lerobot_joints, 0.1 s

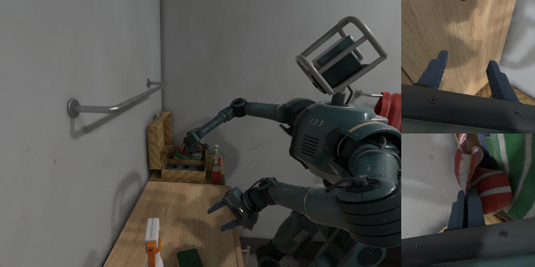R joints 91 46 -122 76 43 -92 47, 542 -520 111, 10 -88 -46, 14 47 -87, 3. L joints 97 57 -126 135 18 -50 -4, 432 152 100, 66 -30 -69, 63 -29 72, 58. Torso joints 391. Base. Camera 513 781 585, -2 -95 -30, -100 1 3
{"right_j1.pos": 91.0, "right_j2.pos": 45.9, "right_j3.pos": -121.7, "right_j4.pos": 75.7, "right_j5.pos": 43.0, "right_j6.pos": -92.2, "right_j7.pos": 46.8, "right_grip.pos": 3, "left_j1.pos": 97.4, "left_j2.pos": 56.7, "left_j3.pos": -126.5, "left_j4.pos": 134.9, "left_j5.pos": 18.4, "left_j6.pos": -50.0, "left_j7.pos": -4.3, "left_grip.pos": 53, "t1.pos": 391.1, "forward.pos": 0.0, "left.pos": 0.0, "turn_left.pos": 0.0}

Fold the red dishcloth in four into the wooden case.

{"right_j1.pos": 93.0, "right_j2.pos": 47.9, "right_j3.pos": -120.3, "right_j4.pos": 76.5, "right_j5.pos": 44.7, "right_j6.pos": -90.7, "right_j7.pos": 43.6, "right_grip.pos": 0, "left_j1.pos": 97.4, "left_j2.pos": 56.7, "left_j3.pos": -126.5, "left_j4.pos": 134.9, "left_j5.pos": 18.4, "left_j6.pos": -50.0, "left_j7.pos": -4.3, "left_grip.pos": 53, "t1.pos": 391.1, "forward.pos": -0.2, "left.pos": -0.1, "turn_left.pos": 0.0}
